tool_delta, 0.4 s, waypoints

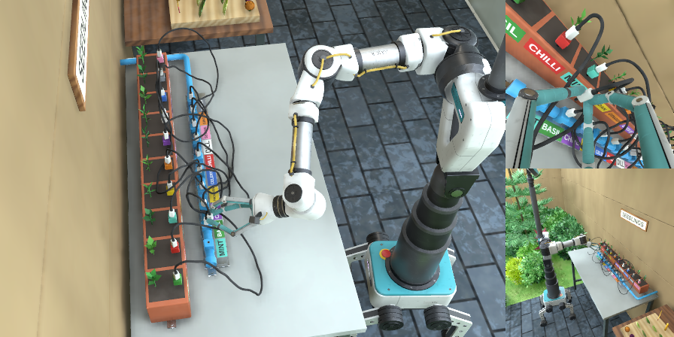R -117 1343 902, -90 41 15, -4 -42 91, 10, tips 0 -14 198, -6 6 193, -11 3 197. Base. Camera 2294, 0 78 62, 100 0 0

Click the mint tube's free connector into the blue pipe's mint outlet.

R476463522497504504512t500526490i489484492m529487487 B500500500
